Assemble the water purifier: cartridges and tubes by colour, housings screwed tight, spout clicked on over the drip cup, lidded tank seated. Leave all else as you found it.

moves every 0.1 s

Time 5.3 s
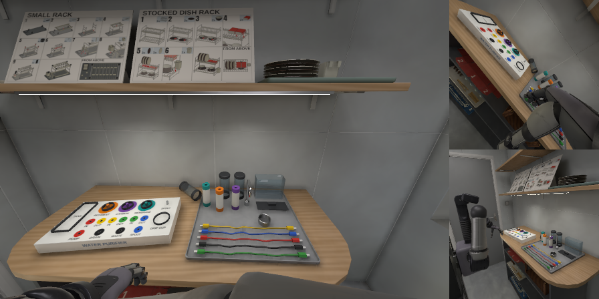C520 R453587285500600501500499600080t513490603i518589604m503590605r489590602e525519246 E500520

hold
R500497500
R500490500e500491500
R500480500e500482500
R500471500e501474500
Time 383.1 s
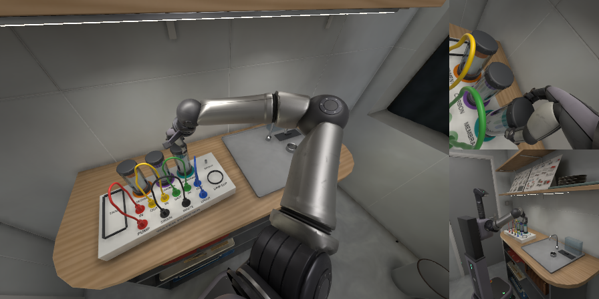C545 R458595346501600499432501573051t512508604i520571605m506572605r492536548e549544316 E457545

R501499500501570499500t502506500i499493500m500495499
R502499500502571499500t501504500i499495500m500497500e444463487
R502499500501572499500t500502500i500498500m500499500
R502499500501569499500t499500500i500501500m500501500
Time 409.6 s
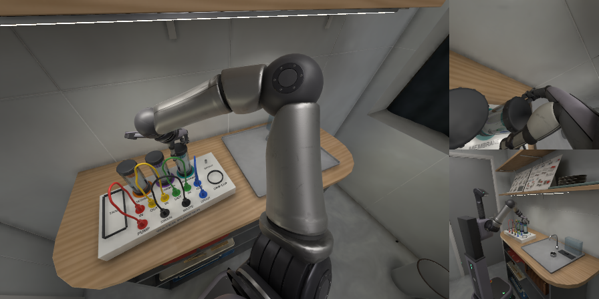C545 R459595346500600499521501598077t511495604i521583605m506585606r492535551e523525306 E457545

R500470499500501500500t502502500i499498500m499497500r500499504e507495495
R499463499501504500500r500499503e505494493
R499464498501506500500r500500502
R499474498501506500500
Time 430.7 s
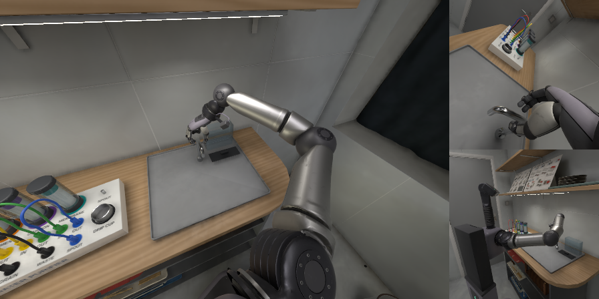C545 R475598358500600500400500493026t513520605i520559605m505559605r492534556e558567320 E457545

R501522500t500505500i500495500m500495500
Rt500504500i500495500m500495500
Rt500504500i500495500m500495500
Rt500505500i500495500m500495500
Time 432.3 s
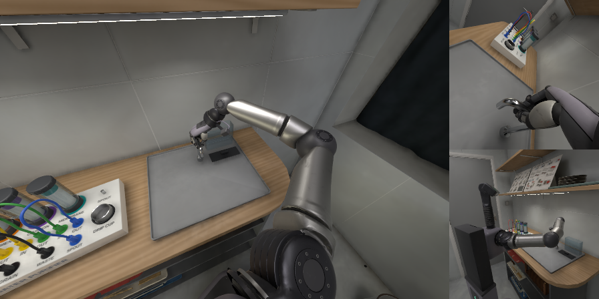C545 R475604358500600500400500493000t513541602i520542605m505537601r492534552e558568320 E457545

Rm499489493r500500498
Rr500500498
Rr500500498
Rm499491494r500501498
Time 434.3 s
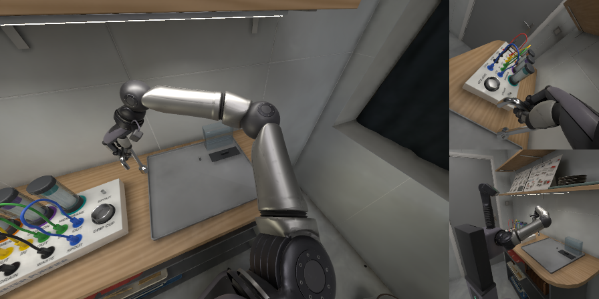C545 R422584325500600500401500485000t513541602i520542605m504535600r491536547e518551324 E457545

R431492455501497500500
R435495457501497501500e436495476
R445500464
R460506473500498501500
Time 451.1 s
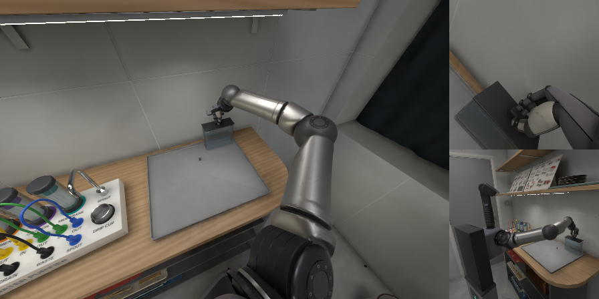C545 R491602399497600507461492592009t512526604i520548605m505548605r492536546e554559320 E457545

hold
R500505499
hold
R500500499
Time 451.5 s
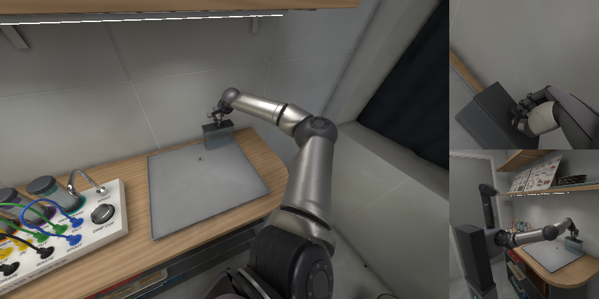C545 R491603399496600507461492592009t512526604i520548605m505548605r492536546e554559320 E457545

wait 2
Rt500509497i499495498m500495498
Rt500503499i500498499m500498499
Rt500499500i500501500m500501500
Rt500498500i500502500m500502500
Rt500497500i500503500m500503500
Rt500496500i500504500m500504500
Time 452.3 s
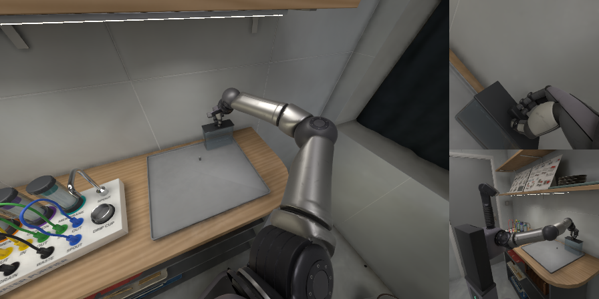C545 R491604399496600507461492592015t512523604i520551605m505551606r492536546e554559320 E457545

Rt500495500i500508500m500509500r500499504
Rt500497500m500507500r500497505
Rr500498506
Rr500499505
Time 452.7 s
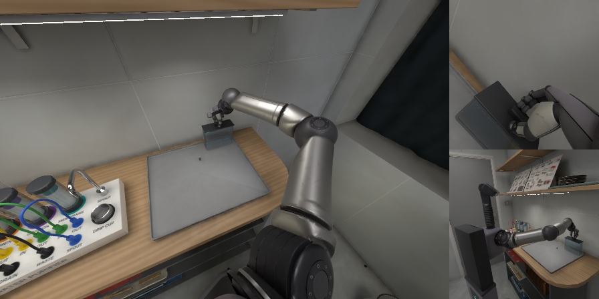C545 R491604399496600507461492592026t512520604i520558605m505558606r492534552e554559320 E457545

Rr500500504
hold
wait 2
R499498499
R499495499
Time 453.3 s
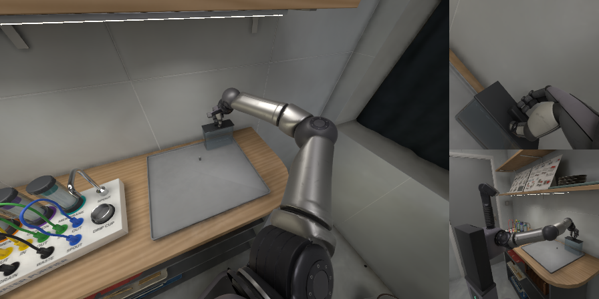C545 R491603399496600507461492592026t512519604i520559605m505559606r492534555e554559320 E457545

R499491499
R500485499
R500481499
R500484499
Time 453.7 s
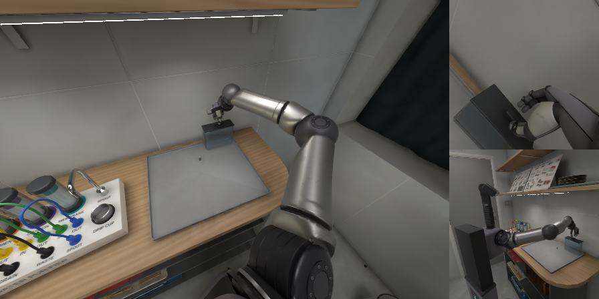C545 R491599399496600507461492592026t512519604i520559605m505559606r492534555e554558320 E457545

hold
hold
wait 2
Ri500502500
Rt500493502i500509502m500505501r500499504
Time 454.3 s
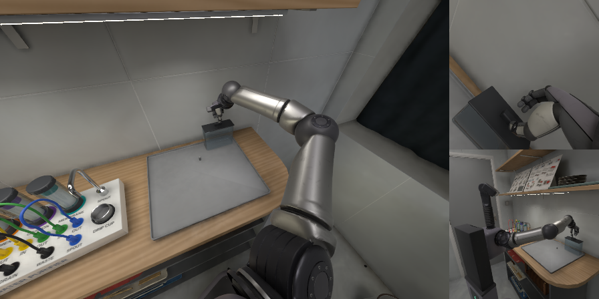C545 R491598399496600507461492592027t512519604i520560606m505559606r492534555e554557320 E457545

Rt500483502i499519502m500515502r499501521
Rt501475500i498525499m499524501r498523542
Rt501477497i498520497m498524499r498546542
Rm498517498r499554524
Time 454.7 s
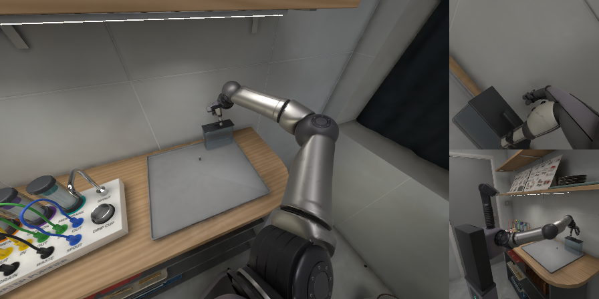C545 R491598399496600507461492592079t513494605i518586605m504584607r490563602e554557320 E457545

Rr500535506
Ri500502499m500503499r500517498
hold
R499503498t500512502i500492501m500492500r500494499
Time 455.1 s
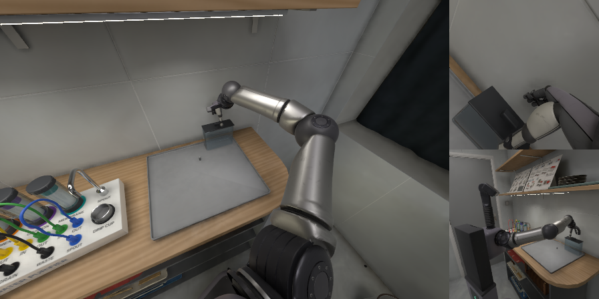C545 R491598399496600507461492592080t513490603i518586605m503589605r490589602e554557320 E457545

R499511498498500499500t500516501i500489500m500488499r500489500
R499521498497500498500t500514501m500489500r500489500
R499529499495501497500t500510500i500495499m500488500r500489500
R499531499495501497500t500504500i500492499m500488500r500489500
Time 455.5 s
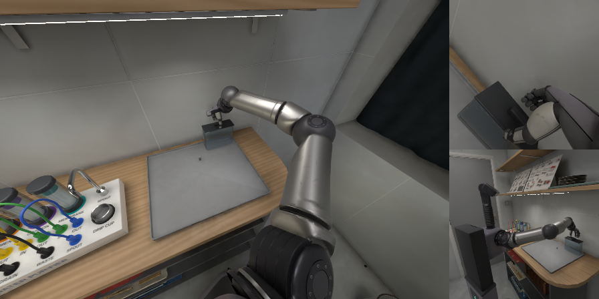C545 R491605399498600503461496592055t513507605i518575606m503574605r490574602e553558321 E457545

R500528499496501498500t500505500i500496500m500495500r500494500
R500521499497501498500t500499500i500501500m500500499r500495500
Rt500506500i500501500m500499500r500500499
R500506499t500511499i500497500m500497500r500499500
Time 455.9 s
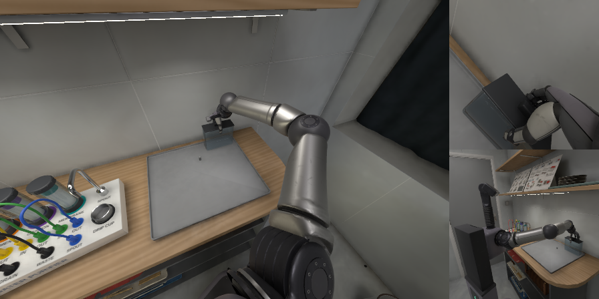C545 R491611399500600500462500592054t513506605i518573606m503572605r490572602e550559322 E457545

Rt500515499i500494500m500496500
Rt500513499m500495500
Ri500493500m500493499
Rt501512499
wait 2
R503497489
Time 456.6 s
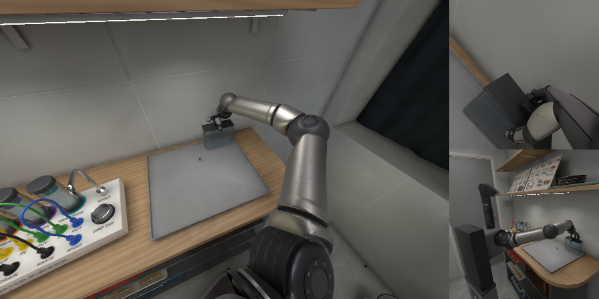C545 R491611399500600500462500592051t513508605i518572606m503572605r490573602e550559322 E457545

R507493479e523507491
R514488463e538515485
R519482451
R523477441
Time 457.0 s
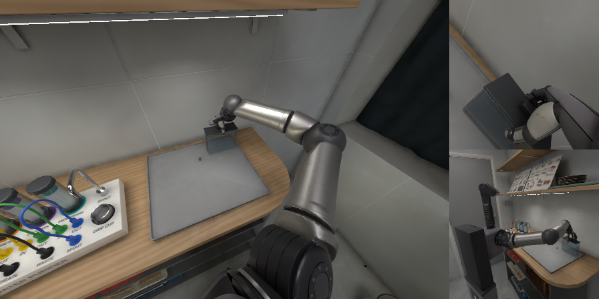C545 R496608388501600500462500593051t514508605i518572606m503572605r490572602e560563318 E457545

R524475435
R525475433500499500500
R525474432e529556474
R526473432t499513499e523551474
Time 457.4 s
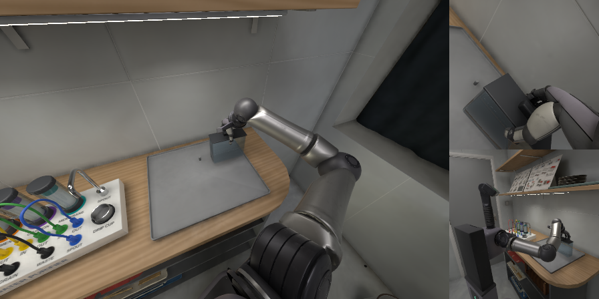C545 R503601367500600500462500592051t514508605i518572606m503572605r490572602e573579310 E457545

R527474432e519541474
R527476436e515533476
R524479443e511524480
R519483455e509513484
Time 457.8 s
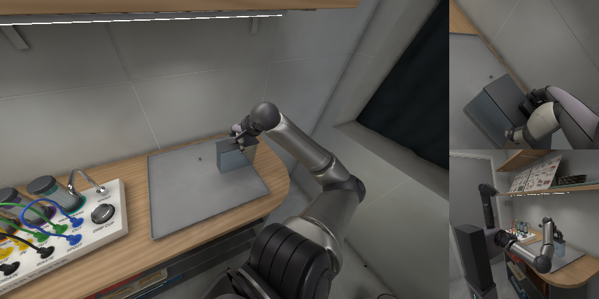C545 R512594348500600501462499592051t513508605i518572606m503572605r490572602e578591302 E457545

R513487467
R507492480
R503495489
hold
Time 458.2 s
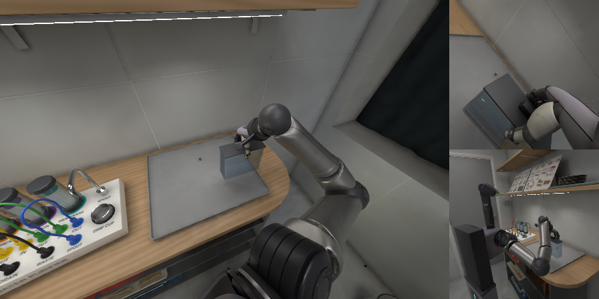C545 R514591341500600500462500592051t513508605i518572606m503572605r490572602e580593299 E457545

Rt498513499
hold
hold
B500502500
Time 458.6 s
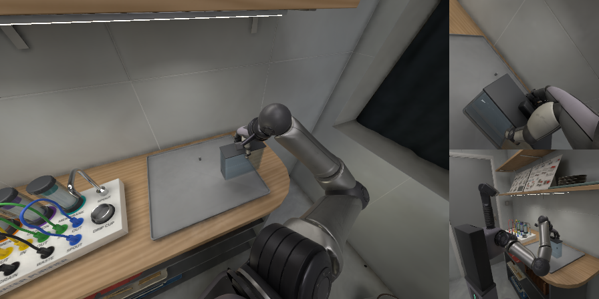C545 R515591341500600500462500592051t512508605i518572606m503572605r490572602e580593299 E457545

B501506499
B502514497
B503522496
B504530495
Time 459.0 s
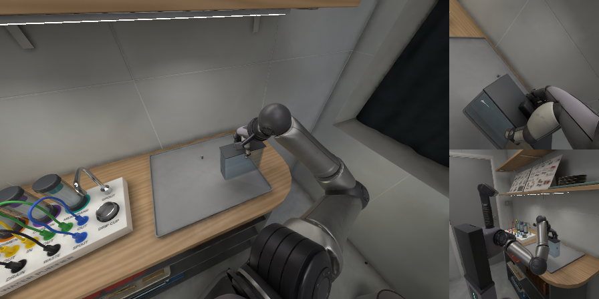C545 R514591341500600500462500592051t512508605i518572606m503572605r490572602e580593300 E457545

B505536494
B506543492
B507549491
B508555490
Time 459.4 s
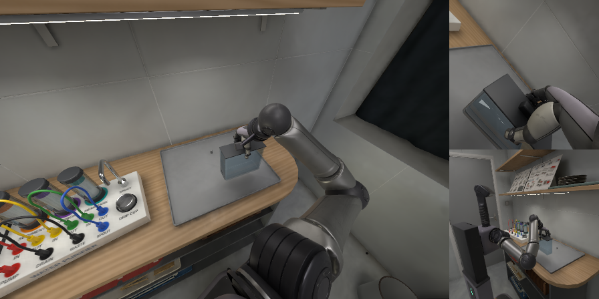C545 R514591341500600500462500592051t512508605i518572606m503572605r490572602e581593301 E457545

B509560490
B510565489
B510568488
B510571487
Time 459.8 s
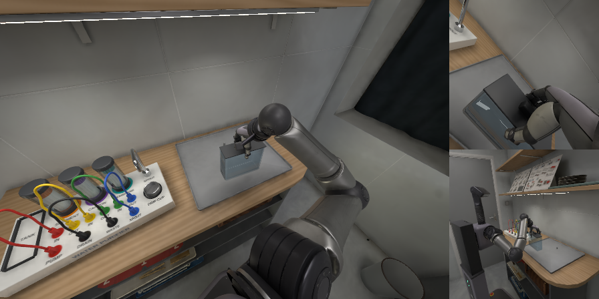C545 R514591341500600500462500592051t512508605i518572606m503572605r490572602e582593302 E457545

B511574487
Rt500514499m501495500 B511576487
B511576487
B511575486
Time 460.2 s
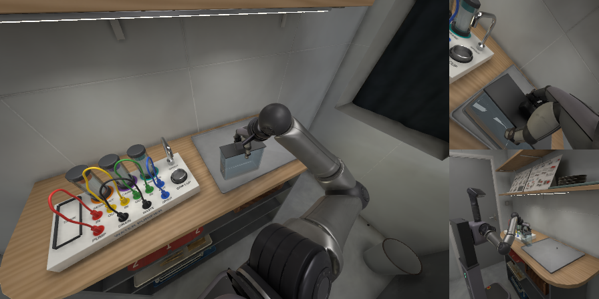C545 R515591341500600500462500592051t512508605i518572606m504572605r490572602e583593302 E457545

B512575486
B511574487
B510571488
B510568488
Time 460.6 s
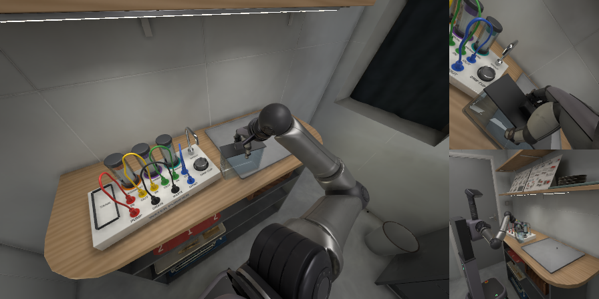C545 R515591341500600500462500592051t512508605i518572606m504572605r490572602e583593302 E457545

B510564488
B509560489
Rt501513499i499494500 B508554491
B507549492
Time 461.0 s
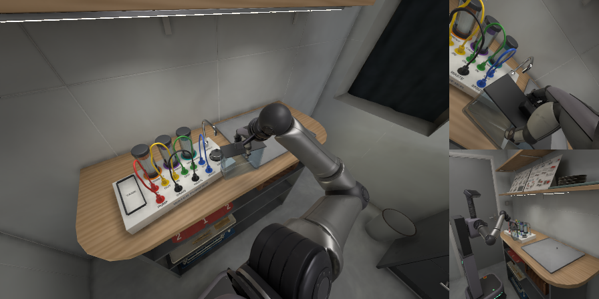C545 R515591341500600500462500592051t513508605i517572606m504572605r490572602e582593301 E457545

B506542492
B505536493
B504529495
B503522497
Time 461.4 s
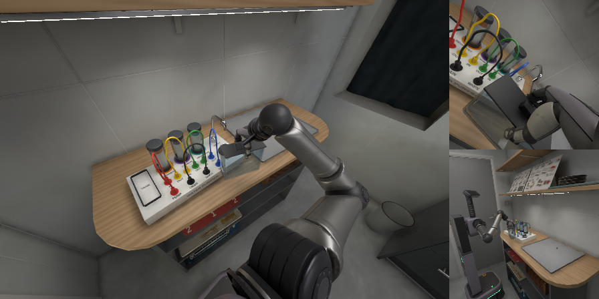C545 R515591341500600500462500592051t513508605i517572606m504572605r490572602e581593300 E457545

B502513498
B501506499
hold
hold
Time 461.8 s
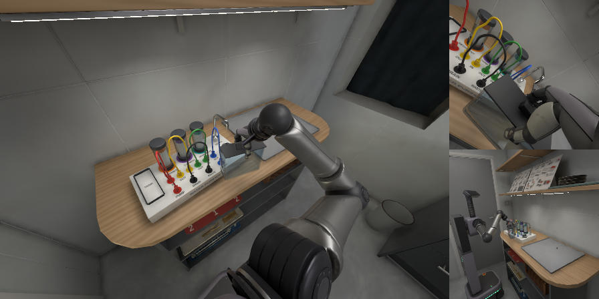C545 R515591341500600500462500592051t513508605i517572606m504572605r490572602e580593299 E457545

hold
hold
hold
hold
hold
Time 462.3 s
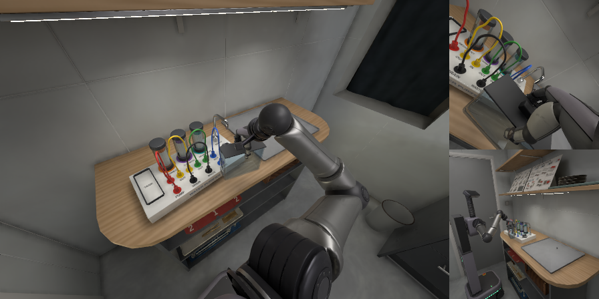C545 R514591341500600500462500592051t513508605i517572606m504572605r490572602e580593299 E457545

E507500
E529501
E562503
E594505
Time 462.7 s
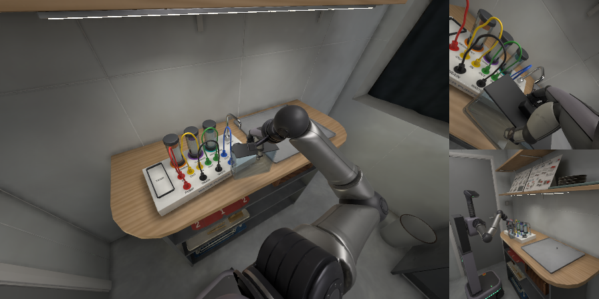C545 R530591338500600500475500597051t513508605i517572606m504572605r490572602e589593288 E465545

E612507
E611507
E590505
hold
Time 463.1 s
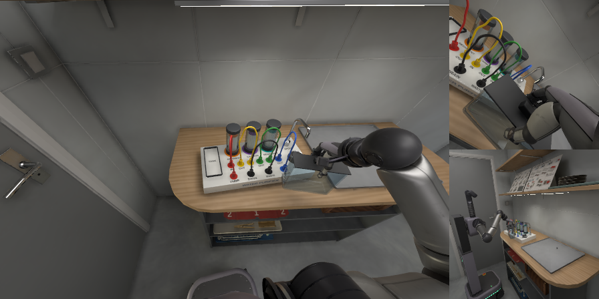C547 R572591316500600500518500598051t513508605i517572606m504572605r490572602e605592245 E490546

hold
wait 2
Rt499514499i501494500m499494500
hold
hold
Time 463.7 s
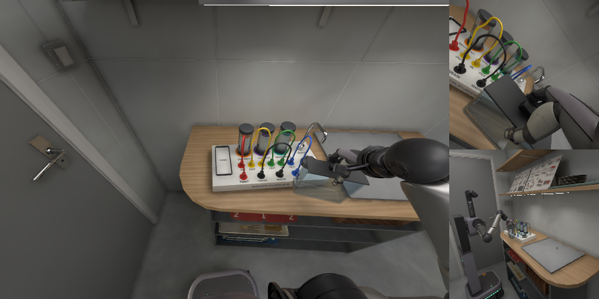C547 R577591311500600500523500597051t513508605i518572606m503572606r490572602e606592239 E493547

R487499501500494500500
R474499502500487500500
R457499502500478500500
R446499502500472500500
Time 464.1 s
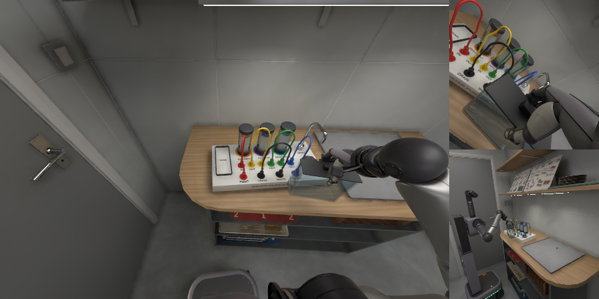C547 R571591312500600500512500599051t513508605i518572606m503572606r490572602e606591240 E493547

R439498500500468500500
R436496498500465500500
R435494495500464501500
R435493493500464501500
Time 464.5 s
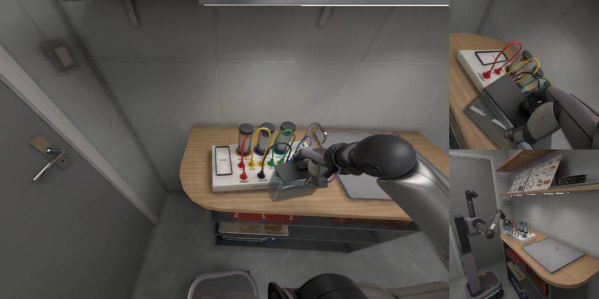C547 R552590312501600500476500597051t513508605i518572606m503572606r490572602e607583246 E493547

R437491490500464501500
R438489487500464501500
R439488487501464501500
R440488489501464501500
